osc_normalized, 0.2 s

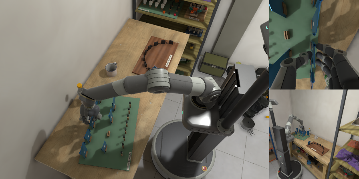R 728 164 122, 13 0 -99, 99 1 13, 11, tips 0 -18 176, 30 14 178, 0 16 178, -30 16 178. Base. Camera 361 697 1338, 9 -55 -83, -99 -15 0

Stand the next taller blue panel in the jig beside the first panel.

[0.000, 0.000, 0.000, 0.000, 0.000, 0.000, 0.97, 0.000, 0.018, 0.000, 0.000, -0.022, 0.000, 0.000, -0.019, 0.000, 0.000, -0.019, 0.000, 0.000, 0.000, 0.000]
